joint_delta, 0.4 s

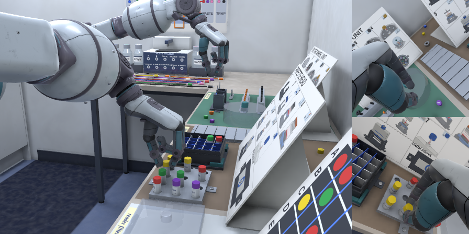R joints 144 12 -104 109 64 -82 104, 692 169 56, 5 0 -100, 100 -5 5, 2, tips 21 41 153, 24 73 155, 9 54 87. L joints -18 100 70 80 103 -72 -16, 723 674 201, -1 0 -100, -97 25 1, 1, tips 21 -42 153, 24 -73 155, 9 -55 93. Torso joints 282. Camera 906 -564 407, -24 92 -30, 97 25 0

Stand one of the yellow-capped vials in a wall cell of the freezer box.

R536484527465551491467498t501513496i502488496m500500494 L499500500498501501498499t500500500i500500500m500500500
